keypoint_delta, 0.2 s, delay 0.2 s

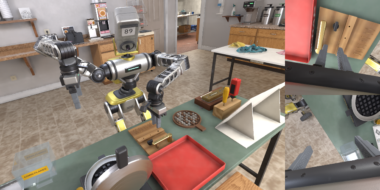R -302 336 631, 0 100 0, 27 0 -96, 110. L 30 544 693, 0 100 0, -54 0 84, 26. Base. Camera 671, -4 47 88, 100 8 0

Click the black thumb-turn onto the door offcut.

R500500500 L460559479501501499501501499 B500500500
